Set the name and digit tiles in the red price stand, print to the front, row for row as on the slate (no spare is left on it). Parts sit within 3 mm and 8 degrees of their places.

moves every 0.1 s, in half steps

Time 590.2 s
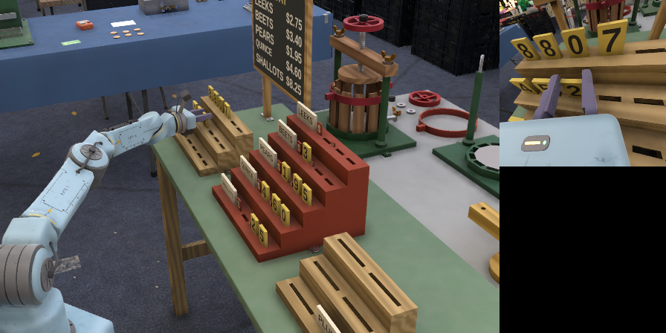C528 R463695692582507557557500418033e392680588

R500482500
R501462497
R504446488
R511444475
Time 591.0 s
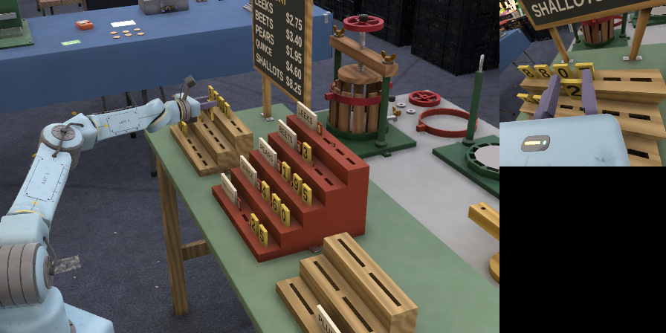C528 R469679680581507558558500418033e378666586

R559470420
R563470419
R561470420
R560470422
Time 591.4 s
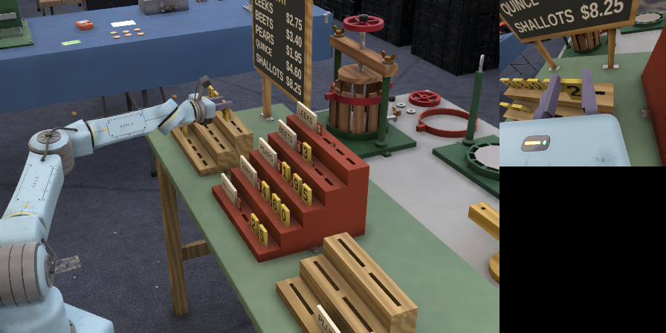C528 R482672662582507557558500418033e373671587

R564472421
R562470422
R560470422
R564470421
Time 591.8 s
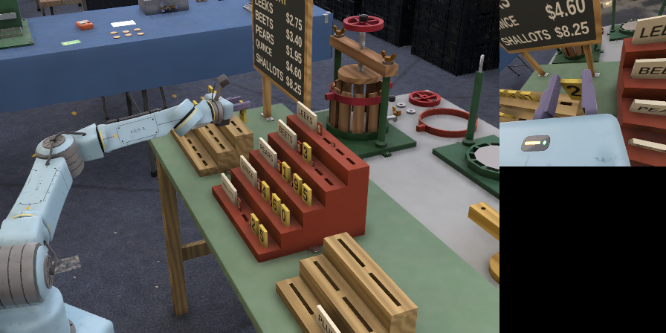C528 R494666647582507557557500418033e379673587

R564470421
R564468421
R562468422
R562470422
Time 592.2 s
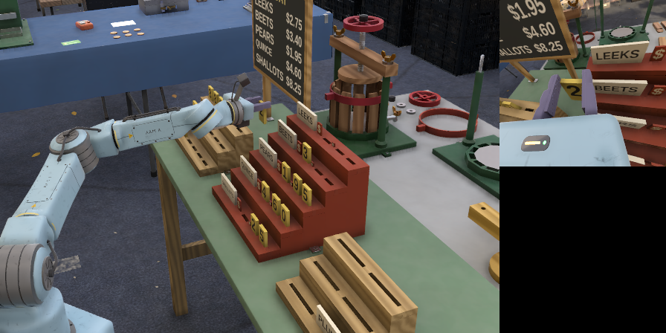C528 R509659628582507557557500418033e389669587

R564470421
R567474424
R572478427
R578484431
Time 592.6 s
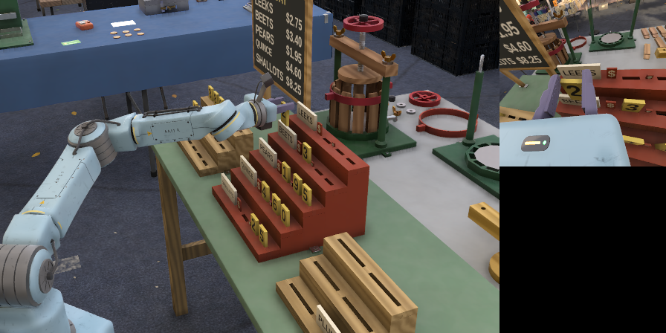C528 R522654613582507557557500418033e402663584

R582490436
R587498445498500501500
R581508458e583508471
R565522469
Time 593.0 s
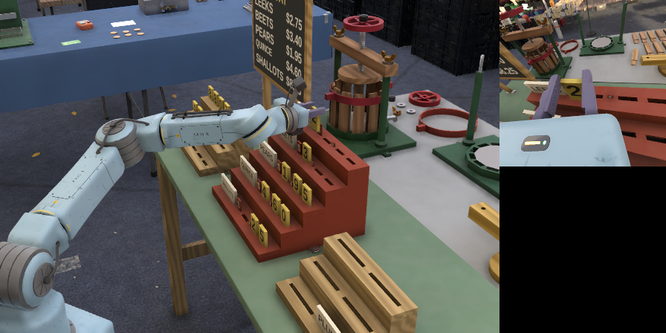C528 R543653599582508557557500418033e421661578

R540528486
R517520494
R504512499
hold
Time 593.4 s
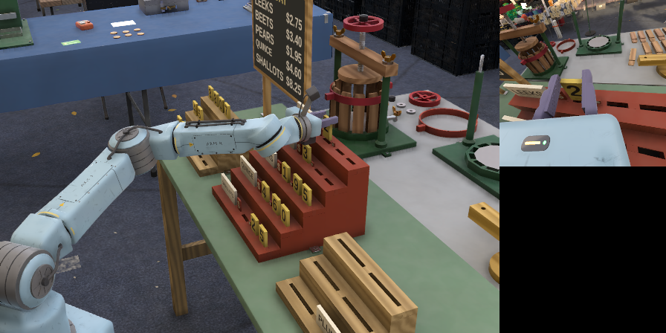C528 R548657597582508557557500418033e426664576

hold
hold
R498502501
R499506503
R501510504
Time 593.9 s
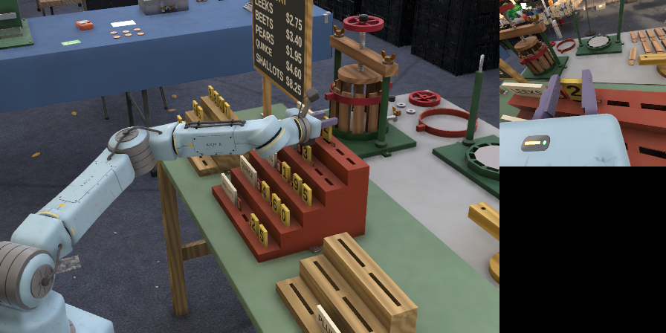C528 R548658598582508557557500418033e426665576

R501512502
R500512500
R500512500
R500512500
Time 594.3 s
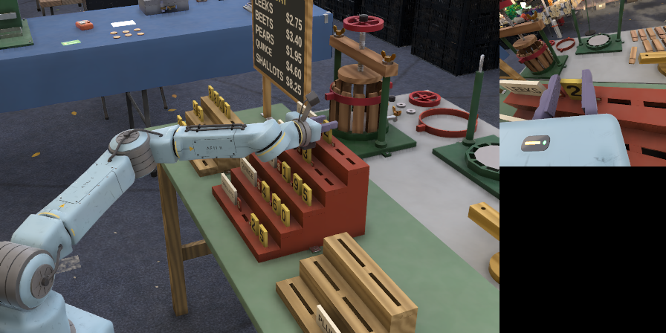C528 R548660598582508557557500418033e426666577

R500512500
R500510500
R501508502
hold
